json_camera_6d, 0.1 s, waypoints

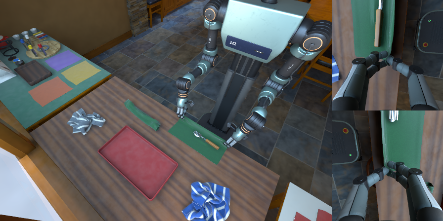R 111 38 1108, 3 85 52, -60 43 -68, 0, tips 0 -5 144, 12 7 146, -12 7 146. L 365 195 983, -34 62 70, 60 -43 68, 0, tips 0 6 143, 12 -7 145, -12 -6 145. Base. Camera 1724, 0 -62 -78
{"right": {"position": [0.111, 0.038, 1.108], "rotation": [0.802, 0.288, -0.523, -0.596, 0.435, -0.675], "gripper": 0.000, "thumb": [0.000, -0.005, 0.144], "index": [0.012, 0.007, 0.146], "middle": [-0.012, 0.007, 0.146]}, "left": {"position": [0.365, 0.195, 0.983], "rotation": [-0.725, -0.652, 0.223, 0.597, -0.433, 0.676], "gripper": 0.000, "thumb": [0.000, 0.006, 0.143], "index": [0.012, -0.007, 0.145], "middle": [-0.012, -0.006, 0.145]}, "base": [0.000, 0.000, 0.000]}

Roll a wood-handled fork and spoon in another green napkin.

{"right": {"position": [0.107, 0.042, 1.103], "rotation": [0.784, 0.295, -0.546, -0.612, 0.517, -0.599], "gripper": 0.000, "thumb": [0.000, 0.002, 0.140], "index": [0.012, 0.000, 0.142], "middle": [-0.012, -0.001, 0.142]}, "left": {"position": [0.360, 0.199, 0.980], "rotation": [-0.741, -0.640, 0.205, 0.611, -0.516, 0.600], "gripper": 0.000, "thumb": [0.000, -0.001, 0.140], "index": [0.012, -0.002, 0.142], "middle": [-0.012, 0.000, 0.143]}, "base": [0.000, 0.001, 0.000]}
